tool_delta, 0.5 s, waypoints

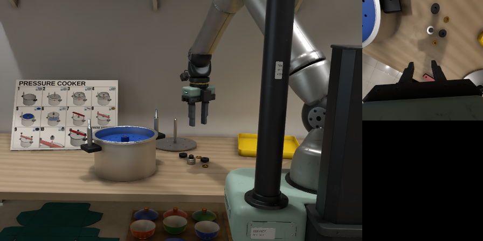R 63 316 1311, 0 100 0, 77 0 63, 42. Base. Camera 498, 0 23 97, 100 -2 0

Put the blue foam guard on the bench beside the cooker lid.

R621352508500500500500 B500500500
